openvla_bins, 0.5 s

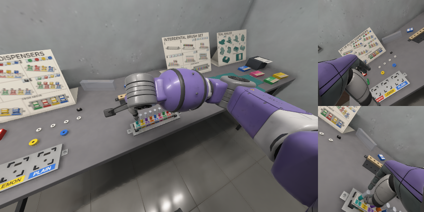R -101 38 447, -1 69 73, -42 -66 62, 7, tips 15 30 125, 16 61 126, 6 44 68, -10 41 60. L -439 80 88, 0 71 70, 43 63 -64, 96, tips 15 12 123, 21 -106 124, 4 -106 125, -13 -107 122. Base. Head -25 45. Camera 441, 0 -71 -70

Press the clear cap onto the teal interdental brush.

135 135 115 123 129 127 68 128 122 127 128 135 127 128 128 132 128 128 132 128 128 128 128 128 128 255 128 128 128 128 128 128 128 128 128 128 128 128 128 128 128 128 128
